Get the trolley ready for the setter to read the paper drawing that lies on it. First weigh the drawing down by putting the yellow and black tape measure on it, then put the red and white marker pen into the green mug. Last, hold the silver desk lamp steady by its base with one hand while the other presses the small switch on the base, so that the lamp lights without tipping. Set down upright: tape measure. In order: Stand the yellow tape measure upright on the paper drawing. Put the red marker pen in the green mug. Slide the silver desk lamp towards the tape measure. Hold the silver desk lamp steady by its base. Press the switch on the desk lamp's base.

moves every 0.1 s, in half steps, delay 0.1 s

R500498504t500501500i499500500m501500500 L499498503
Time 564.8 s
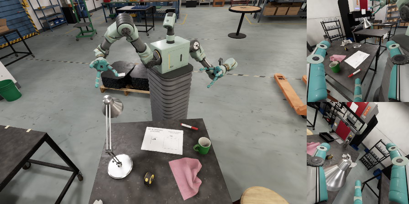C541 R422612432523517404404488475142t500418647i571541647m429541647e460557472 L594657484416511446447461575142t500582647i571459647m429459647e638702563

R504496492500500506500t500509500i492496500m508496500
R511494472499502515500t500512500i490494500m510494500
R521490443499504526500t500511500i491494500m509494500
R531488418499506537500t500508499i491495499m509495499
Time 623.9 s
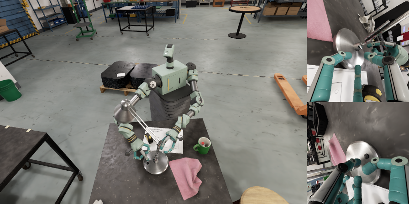C541 R478731368553570451472568567010t500501646i517509609m483510609e422717457 L503733386437531429480405476035t500526647i522487647m478487647e580719486

L505514492e496448484
R501498504 L510508498
R501504502 L506504504
R499510498 L503502507
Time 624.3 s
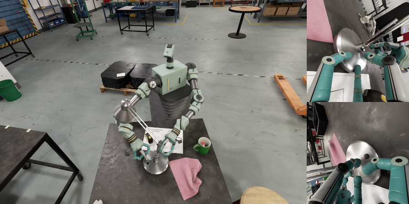C541 R478731368553570451472568567010t500501646i517509609m483510609e422717457 L502737383437530428481405477035t500526647i522487647m478487647e580711483

R496518495501500502500
R495522493
R495526493 Lm500499500
R498524494
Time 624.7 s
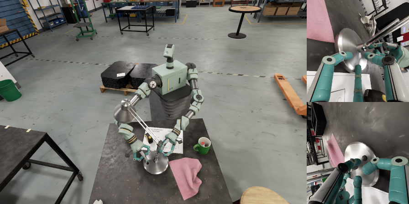C541 R477734367552570452471568568010t500501646i517509609m483510609e423718457 L502737383437530428481405477034t500526647i522489646m478488646e580711483

R499520498 Lm500498500
R501514502 Li501497501
R501508504 Lm500497500
R501506504
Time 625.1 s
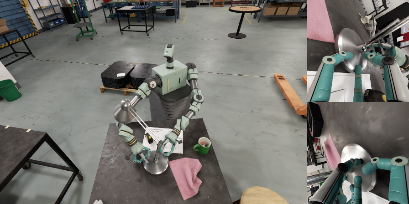C541 R477738366552570452471568568010t500501646i517509609m483510609e424720457 L502737383437530428481405477034t500526647i522489646m478489646e580711483

Li501496501
R501500502 Lm500497501
R501494502 Li501496500
R501484502
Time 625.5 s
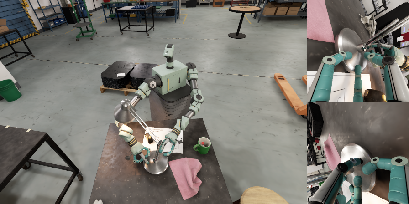C541 R477738366552570451471568567009t500500647i517509609m483510609e424721457 L502737383437530428481405477034t500526647i522488647m478488646e579711483

R501470502
R501460502 Lm499497501
R501458504 Li501496501
R500468504 Li501495501m499496501
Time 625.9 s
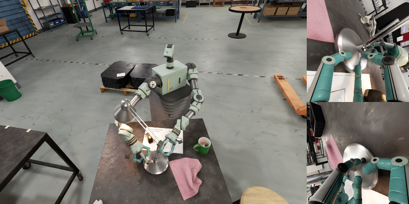C541 R477734366552570452471568568010t500500647i517509609m483510609e424719456 L502737383437530428481405477034t500526647i522488646m478488647e580711483

hold
R501490502
hold
R501496502 Li502495501
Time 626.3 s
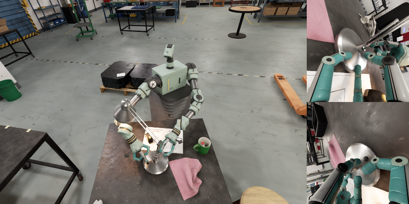C541 R477731366552570452471568568010t500500647i517509609m483510609e423717456 L502737383437530428481405477034t500526647i522488646m478488647e580711483

hold
Lm499496500
R501492508496500501500 L501496508
R499488515490500502500 L504488511
R498476529482502504500e478510527 L511478519502500499500
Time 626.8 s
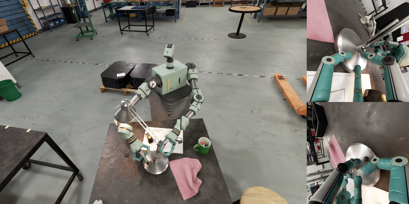C541 R477731366552570451471568567010t500500647i517509609m483510609e423717456 L502737383437530428481405477035t500526647i522487646m478487646e580711483

R499466543472502506500 L524464530503500497500
R506458557466500511500 L540454545505500496500i500500501m500501500
R520460565463496516500 L558448559508500493500i499503500m500503500
R544476567469490520500 L576450572511500490500i499504499
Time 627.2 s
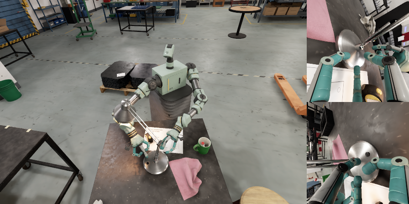C541 R477726373549564441468576556010t500500647i517509609m483510609e418718462 L506732387438533429479405475038t500526647i523484648m477485647e586710484

R570494563476484526500 L588452581513500489500i499503499e620454517
R594512559484478532500 L593456585515500488500
R608522556488476536500e528490460 L595458589517500487500
R605524548493474539500e544492445 L595460589518500485500
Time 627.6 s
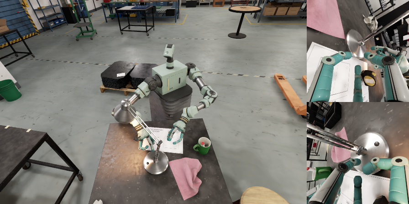C541 R488726382545563436452577542010t500500647i517509609m483510609e417720465 L521725400441541431474409468036t500526647i522487647m478487647e606705487

R594524540496476540500e558502438 L595460589518502485500
R572518527498478541500e564502438 L588462582516502486500
R552514513502480544500 L581466574515502488500
R537510503502482546500 L563472560512502491500
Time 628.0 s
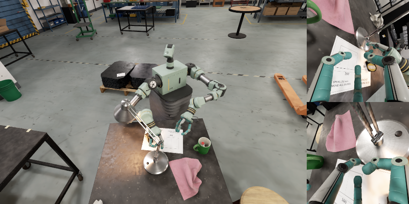C541 R503730388538571440431565533010t500500647i517509609m483510609e424719456 L536719413444552435467414461036t500526647i522487647m478487647e623694493

R529510498502484546500 L544480543508500493500
R528510494502486546500 L525488527505500496500
R525508493502486546500
R525508493504486545500
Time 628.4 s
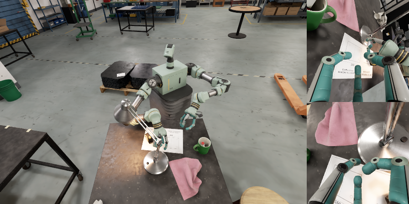C541 R507733388523580444414543526010t500500647i517509609m483510609e435717447 L543716420446556437464417457036t500526647i522487647m478487647e632687498

R526508495504486545500
R526508495502486546500
R526510495502484546500
R523514494503486542500
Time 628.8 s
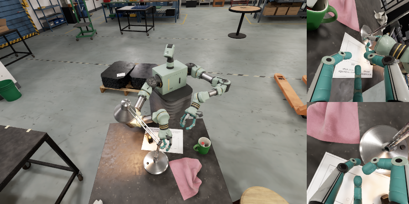C541 R511735386506584447404519519010t500500647i517509609m483510609e446715439 L544716420446557438463418457036t500526647i522487647m478487647e632687498

R519522493502488535500
R510528492501492525500
R499534492499496515500
R483528489
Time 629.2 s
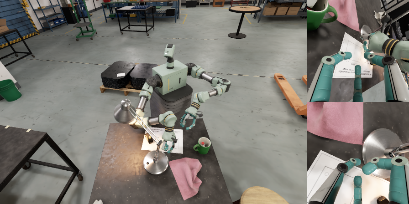C541 R513739384493585448401500513010t500500647i517509609m483510609e455714435 L544716420446557438463418457036t500526647i522487647m478487647e632687498

R470520488499502503500
R455510487501504502500e478518515
R444502487500508500500e471510515
R427500480501514502500
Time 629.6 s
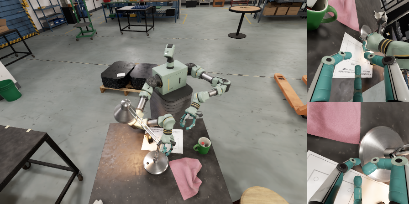C541 R509742383492585448401498513011t500497648i517509609m483510609e453717437 L544716420446557437463418457036t500526647i522487647m478487647e632687498

R411502473499518503500 L500498500
R406504471501520502500t500507497
R400506473501520502500t500512495
R404506476501520502500t500514494
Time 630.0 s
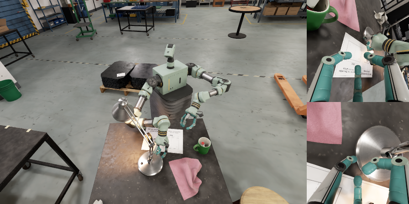C541 R498742379488585449402499521016t500489651i517509609m483510609e447716439 L544716420446557438464418457036t500526647i522487647m478487647e632687498

R409506478501520502500t500515493 L496498501
R427506480501518502500t500516492 L499498503
R443504485t500514493
R463504492501508504500t500515492
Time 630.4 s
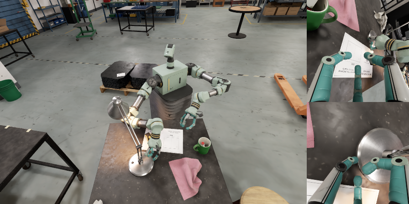C541 R485742375483585450405499531013t500494649i517509609m483510609e440714442 L544716420446557438463418457036t500526647i522487647m478487647e632687498

R478502498t500514492
Rt500514492
R490500502t500514492 L499498503
R490500502499502503500t500515491
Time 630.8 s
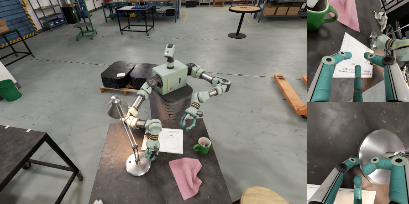C541 R483743374482585451405499532011t500497648i517509609m483510609e439713443 L544716420446557438464418457036t500526647i522487647m478487647e632687498

hold
Rt500515491
L500496504
R485498506t500515491
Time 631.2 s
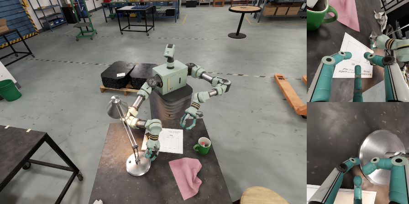C541 R483743374482585451405499532010t500499647i517509609m483510609e439714443 L544716420446557438463418457036t500526647i522487647m478487647e632687498

R479498508501504502500
R471498513501506502500
R456498520501508502500
R441498524499510503500
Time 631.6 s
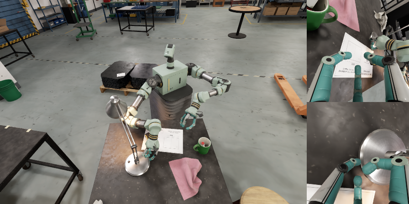C541 R481743375481585451406499533010t500501646i517509609m483510609e438713443 L544716420446557438463418457036t500526647i522487647m478487647e632687498

R432496523499512503500
R425496517501512502500
R426496506500512500500
R425496494500512500500t500510493
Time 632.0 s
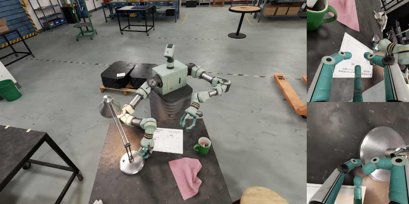C541 R471743378479585452408498538011t500503646i517509609m483510609e430710447 L544716420446557438463418457036t500526647i522487647m478487647e632687498

R427496482498512501500t500509494
R430496473499512503500t500508494 L499498503
R436494466499512503500e502504499
R446494464501512502500t500507495e512512493
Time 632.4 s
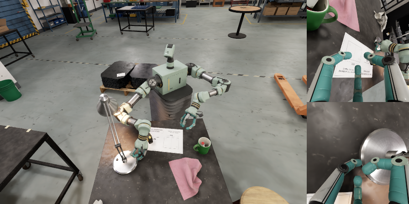C541 R461743375476585453410498544012t500503645i517509609m483510609e425708451 L544716420446557438463418457036t500526647i522487647m478487647e632687498

R459494470t500506496
R473492480
R488488490499504503500t500505497
R506478493498502501500t500504497
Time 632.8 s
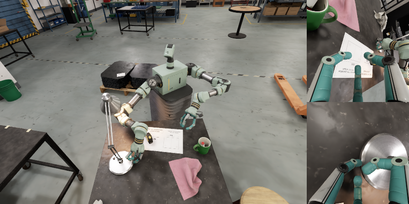C541 R455743370474586455412498547012t500503644i517509609m483510609e427709450 L544716420446557438463418457036t500526647i522487647m478487647e632687498

R528466496495500498500t500504498
R550454496493496494500t500503498
R571448495489492487500t500497503
R582442491487490483500t500494504
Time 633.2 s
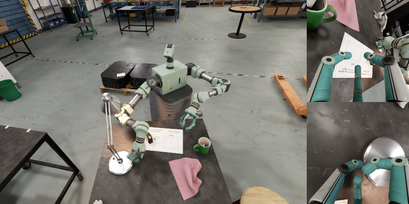C541 R459738369476585453412501547014t500507642i517509609m483510609e429709448 L543716420446557438463418457036t500526647i522487647m478487647e632687498

R588442489483488478500t500494504
R581446489483488478500t500496502
R564458493487490481500
R544468497490492489500
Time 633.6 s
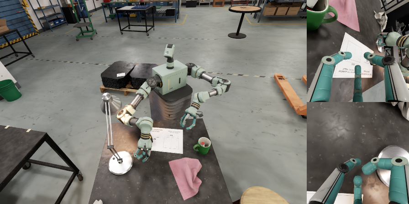C541 R474730366488583445410514541010t500501647i517509609m483510609e434709444 L544716420446557438463418456036t500526647i522487647m478487647e632687498

hold
hold
R503496503499500498500
R501496502
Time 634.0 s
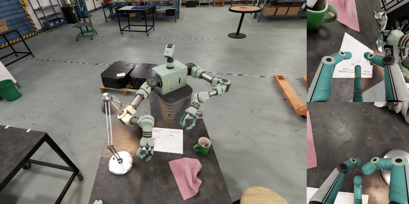C541 R478727366493581442409519538009t500500647i517509609m483510609e435709443 L544716420446557438463418457036t500526647i522487647m478487647e632687498

hold
hold
R501496504
hold
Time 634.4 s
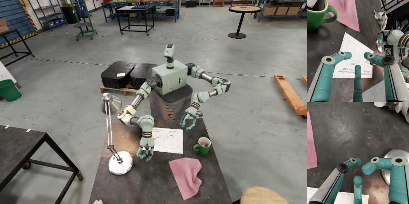C541 R478727365493581442409519538009t500500647i517509609m483510609e435709443 L544716420446557438463418457036t500526647i522487647m478487647e632687498

hold
hold
hold
hold
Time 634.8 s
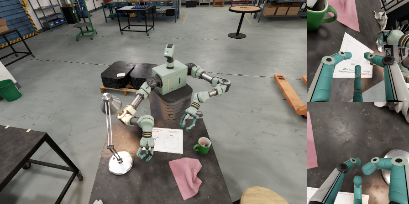C541 R478727365493581442410519538009t500500647i517509609m483510609e435709443 L544716420446557438463418457036t500526647i522487647m478487647e632687498

hold
hold
hold
hold
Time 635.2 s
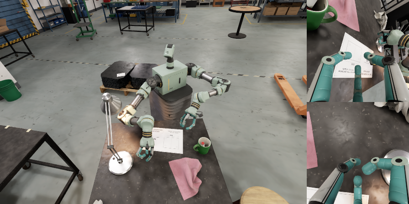C541 R478727365493581442409519538009t500500647i517509609m483510609e435709443 L543716420446557438463418457036t500526647i522487647m478487647e632687498

done
